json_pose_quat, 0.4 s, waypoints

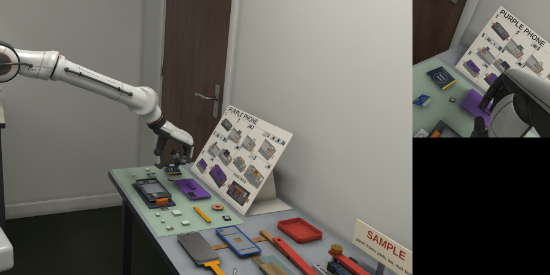R 715 -107 859, 2 5 -100, 99 -11 1, 9, tips 24 44 155, 25 86 156, 9 62 105, -14 57 94, -30 56 84. Base. Camera -102 -1286 1395, 61 75 -28, 79 -61 8
{"arm": {"position": [0.715, -0.107, 0.859], "rotation": [0.011, -0.744, -0.668, -0.021], "gripper": 0.009, "thumb": [0.024, 0.044, 0.155], "index": [0.025, 0.086, 0.156], "middle": [0.009, 0.062, 0.105], "ring": [-0.014, 0.057, 0.094], "little": [-0.030, 0.056, 0.084]}, "base": [0.000, 0.000, 0.000]}

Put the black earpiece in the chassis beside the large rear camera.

{"arm": {"position": [0.756, -0.061, 0.844], "rotation": [0.024, -0.727, -0.686, -0.026], "gripper": 0.004, "thumb": [0.025, 0.047, 0.154], "little": [-0.030, 0.055, 0.084]}}
